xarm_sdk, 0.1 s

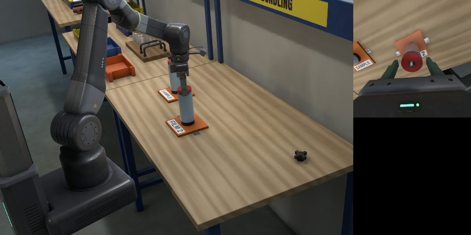R 562 119 171, 0 0 -100, -54 -84 0, 76. Base. Camera -306 -1178 901, 47 74 -48, 81 -58 -11
arm.set_servo_cartesian([561.6, 118.8, 170.7, 179.9, 0.0, -32.5])
arm.set_gripper_position(585)
base.move(0.0, 0.0, 0.0)

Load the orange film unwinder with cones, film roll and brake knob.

arm.set_servo_cartesian([562.3, 117.5, 182.8, 180.0, -0.1, -32.5])
base.move(-0.2, 0.1, 0.0)
